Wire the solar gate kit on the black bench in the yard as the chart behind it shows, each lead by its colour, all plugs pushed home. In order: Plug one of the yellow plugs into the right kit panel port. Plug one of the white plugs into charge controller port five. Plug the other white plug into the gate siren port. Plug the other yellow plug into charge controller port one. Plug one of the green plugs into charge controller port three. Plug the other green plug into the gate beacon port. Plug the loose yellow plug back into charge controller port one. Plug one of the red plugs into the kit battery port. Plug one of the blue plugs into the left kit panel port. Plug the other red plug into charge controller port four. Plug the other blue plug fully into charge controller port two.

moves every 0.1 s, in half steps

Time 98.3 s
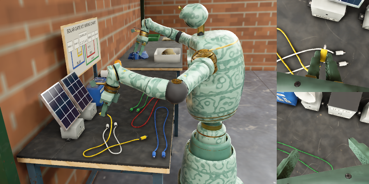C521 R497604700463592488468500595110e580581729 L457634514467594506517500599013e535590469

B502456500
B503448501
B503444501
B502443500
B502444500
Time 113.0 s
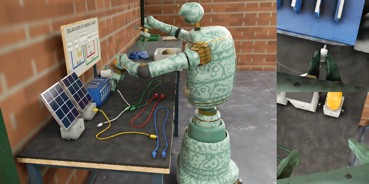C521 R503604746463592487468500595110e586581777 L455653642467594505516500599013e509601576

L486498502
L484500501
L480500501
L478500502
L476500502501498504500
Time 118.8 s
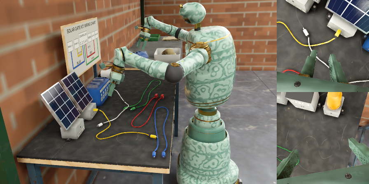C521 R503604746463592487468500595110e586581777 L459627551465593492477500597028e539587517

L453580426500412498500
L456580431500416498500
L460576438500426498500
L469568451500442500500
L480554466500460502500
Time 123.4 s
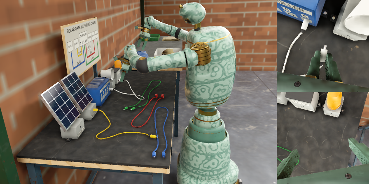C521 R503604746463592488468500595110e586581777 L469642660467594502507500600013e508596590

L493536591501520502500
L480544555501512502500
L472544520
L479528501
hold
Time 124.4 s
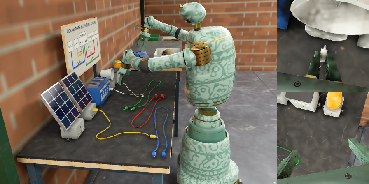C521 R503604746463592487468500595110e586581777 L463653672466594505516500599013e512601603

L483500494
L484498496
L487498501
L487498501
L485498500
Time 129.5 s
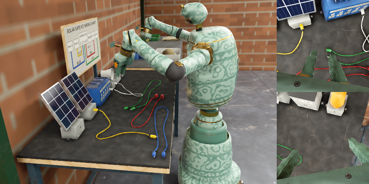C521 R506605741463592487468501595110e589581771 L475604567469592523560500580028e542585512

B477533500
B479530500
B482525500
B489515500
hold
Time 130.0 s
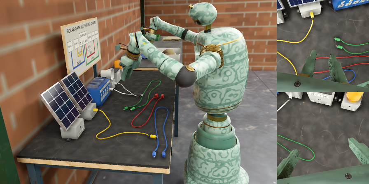C521 R513604724463592488468500595110e596581755 L483604551469592524560500580028e549585497

hold
hold
hold
hold
hold
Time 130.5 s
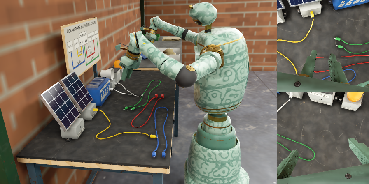C521 R513604724463592487468500595110e596581755 L483604551469592524560500580028e549585496

hold
L511512482500528500500
L523528465498558500500
L531538450498580500500
L535544445498592500500
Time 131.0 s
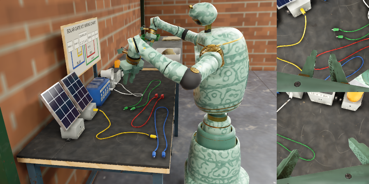C521 R513604724463592487468500595110e596581755 L487609545480592532584500554028e554587493

L535546443498596500500
L538546441498598500500
L537546443498598501500
L537546443498598501500
L537546445496596501500
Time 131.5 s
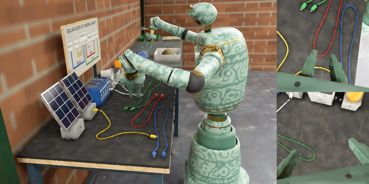C521 R513604725463592487468500595110e596581755 L496621530512593536595500468028e557590492

L537546445496598501500
L537548445496598501500e500494500
L537548443497598503500e508484494
L537546443497598503500e515488491
L539546446498596501500
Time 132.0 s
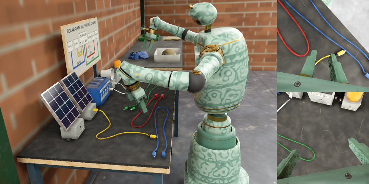C521 R513604725463592487468500595110e596581755 L506634515533594513534501406028e558589491

L539552446498596501500
L536556449500592502500
L530556456500576502500
L523550467500558502500
L513530481500534502500
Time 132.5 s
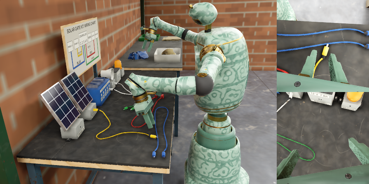C521 R513604725463592487468500595110e596581755 L515648503532594487462500408028e565591488

L504510493
L502500500500502500500
hold
L500502500
L499516496
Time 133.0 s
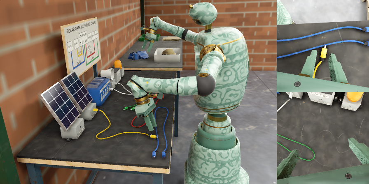C521 R513604725463592487468500595110e596581755 L515649502531594485456500410028e566591488

L498532493500498500500
L497538495
L499536498
L500530498
L502524500
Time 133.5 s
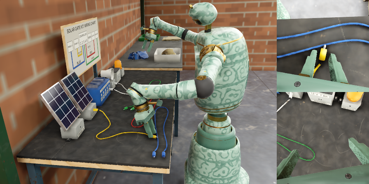C521 R513604725463592487468500595110e596581755 L515658501531594485457500410028e566594488

L500514500
hold
hold
hold
hold
L500502500502498500472
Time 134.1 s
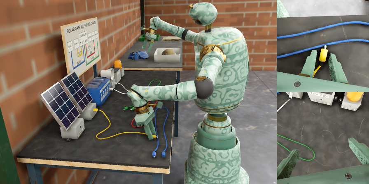C521 R513604725463592487468500595110e596581755 L515660501531594485457500410027e565595489

hold
L502502500500500500500
hold
L500484502
L497456505
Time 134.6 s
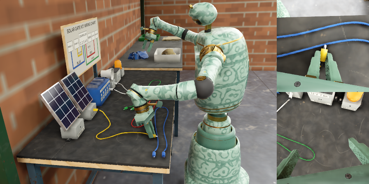C521 R513604725463592487468500595110e596581755 L514658501531594485458500409012e565595488

L484432521500484500500
L469426548500454500500
L455440573500428498500
L446458590500412498500
L447472596502406500500
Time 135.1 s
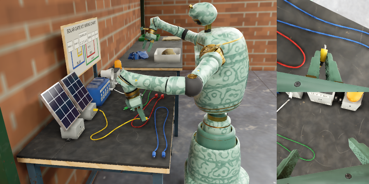C521 R513604725463592487468500595110e596581755 L504643518534594504512500401012e555594493

L448476598502404500500
L448478598502402500500
L449478596500400500500
L448480600502400500500
L448484598502402500500
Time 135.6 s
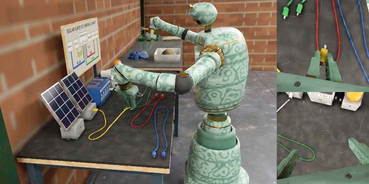C521 R513604725463592487468500595110e596581755 L490638544519594529585499448012e546594499

L448490598501402502500
L448498598501402502500
L450504601501400502500
L450508599502402500500
L448510600501402502500
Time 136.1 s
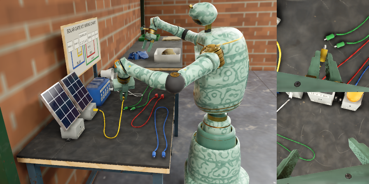C521 R513604725463592487468500595110e596581755 L476639569490594532594499534012e539595506

L448512600501402502500
L447512604501400502500
L447512604501400502500e437488595
L447518596501408502500
L441530586500418502500
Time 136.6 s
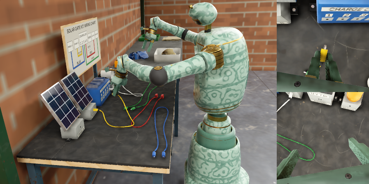C521 R513604725463592488468500595110e596581755 L462644595469594512534499594012e524594529

L445540562500444502500
L454544534499474504500
L471538509
L487520501501500502500
hold
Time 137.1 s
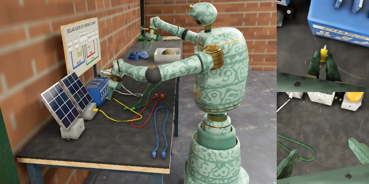C521 R513604725463592487468500595110e596581755 L453652602466594506516500599012e519597545

hold
hold
hold
L503500497
hold
hold
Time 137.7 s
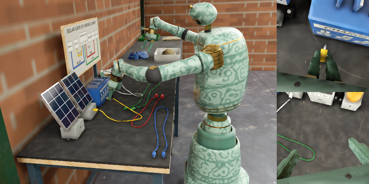C521 R513604725463592487468500595110e596581755 L453652602466594506516500599012e520597544

hold
L493500496
L485500492
L482502491
L481502493
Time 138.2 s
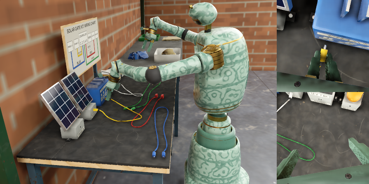C521 R513604725463592487468500595110e596581755 L450653600467594506516500599012e519598545

L484500496
L487498501
L487498501
L487498503
L484498500
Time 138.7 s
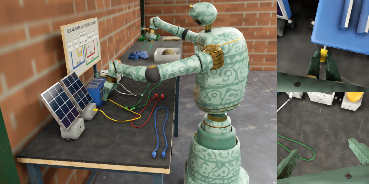C521 R513604725463592487468500595110e596581755 L447653600467594506516500599012e519598549

L481498501500498502500
L479498501
L475498502
hold
hold
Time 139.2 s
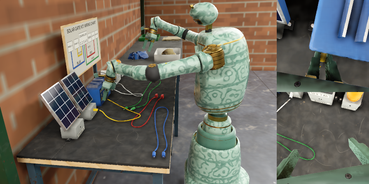C521 R514604724463592487468500595110e596581755 L445653601468595505516500599012e518597553

hold
hold
L492498498
L503498497
L505498497
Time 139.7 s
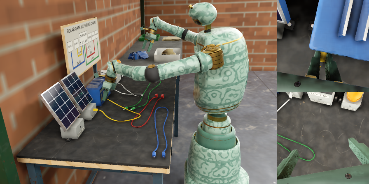C521 R513604725463592487468500595110e596581755 L445653601467594505516500599012e518597551

hold
hold
hold
L502498499500500500515
hold
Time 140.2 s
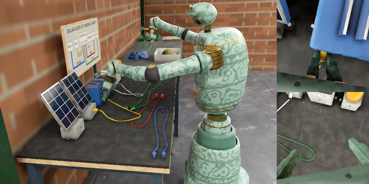C521 R513604725463592487468500595110e596581755 L445653601466594506516500599027e519598550

hold
hold
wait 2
L505464497500498500500
L514430493500490500500
L543420478500462500500
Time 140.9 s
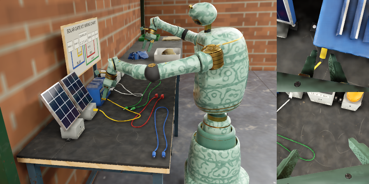C521 R513604725463592487468500595110e596581755 L447646600466594505513500599027e518594548

L574438461500434498500e505452448
L593468451500416498500
L600496449500410498500
L598526449499410498500
L588548452499418498500
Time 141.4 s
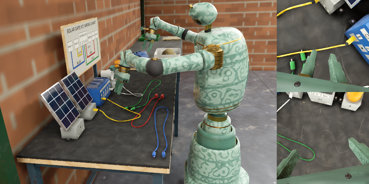C521 R513604725463592487468500595110e596581755 L469640589470594482445499584027e520585536

L570558462499436498500
L548554473500456498500
L526534488500478498500
L509514496500492498500
L502502499
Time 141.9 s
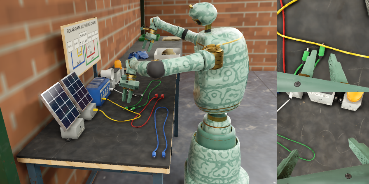C521 R513604725463592487468500595110e596581755 L480650583479594473420499560027e521586533

hold
L502502499
L499514496
L498530493
L497536495
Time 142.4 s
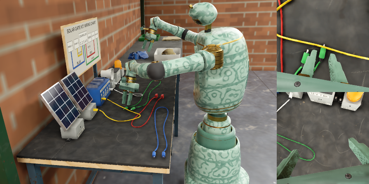C521 R513604725463592487468500595110e596581755 L479655582479594473420500560027e522588533

L499534498
L500530498
L502524500
L502514500
hold
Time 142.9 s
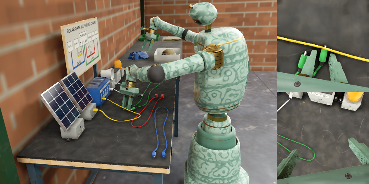C521 R513604725463592487468500595110e596581755 L479661582479594473420500560027e522592534

hold
L500500500500500500473
hold
hold
hold
L502486500
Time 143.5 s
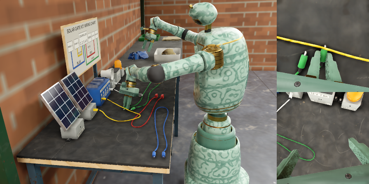C521 R513604725463592487468500595110e596581755 L479661582479594472420500560012e522592534

L505458505
L501428521500512500500
L491412545500532500500
L475418572498554500500
L459434597498576500500
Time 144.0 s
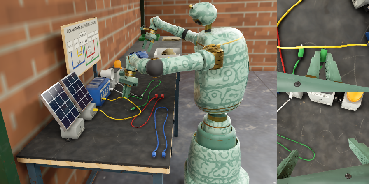C521 R513604725463592487468500595110e596581755 L477644591474594478435500576012e520584537

L449464611500590500500
L449494613502594500500
L447522604501586502500
L443544587501570504500
L448554559501548504500
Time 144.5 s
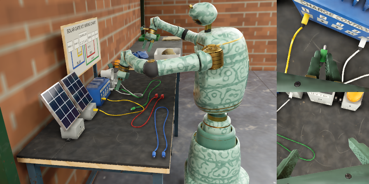C521 R513604725463592487468500595110e596581755 L463644618467594501506501600012e517593555

L457552530501524502500
L471538509
L487518501
hold
hold
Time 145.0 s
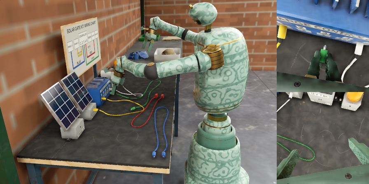C521 R513604725463592487468500595110e596581755 L456652622466594505516500599012e518598562

L493502496
L485502492
L483502494
L483500494
L484500496
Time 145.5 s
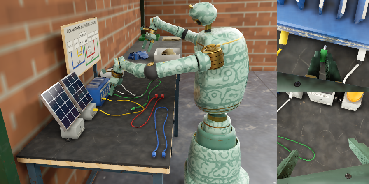C521 R513604725463592487468500595110e596581755 L453653621467594505516500599012e518598563

L487498501
L487498503
L485498502
L484498500
L481498501
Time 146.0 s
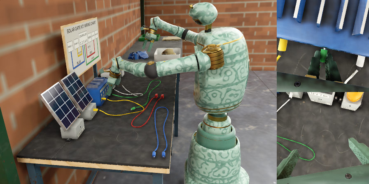C521 R514604725463592487468500595110e596581755 L450653621467594505516500599012e518597567

L477498500
L475498502
hold
hold
hold
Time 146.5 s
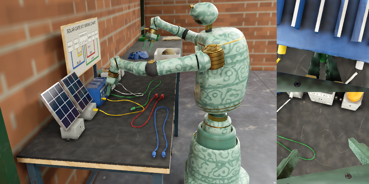C521 R514604724463592487468500595110e596581755 L448653621469595505516500599012e519597571

L492498498
L503500497
L505498497
hold
hold
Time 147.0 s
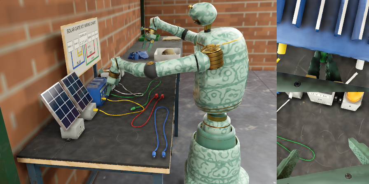C521 R513604725463592487468500595110e596581755 L448653621466594505516500599012e518598567

hold
L502498499500500500516
hold
hold
hold
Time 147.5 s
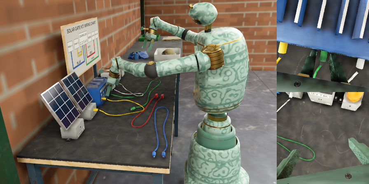C521 R513604725463592487468500595110e596581755 L449653621466594505516500599028e518598567

hold
hold
L505464495
L510430486500502500500
L521416458502508500500
L535424426500514502500
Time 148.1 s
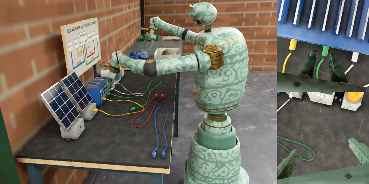C521 R513604725463592487468500595110e596581755 L451641618466594507519500598028e517593560

L545434404500518502500e510474372
L550442399500520500500
L553446396500522500500
L551446397500522500500
L551448397500520500500
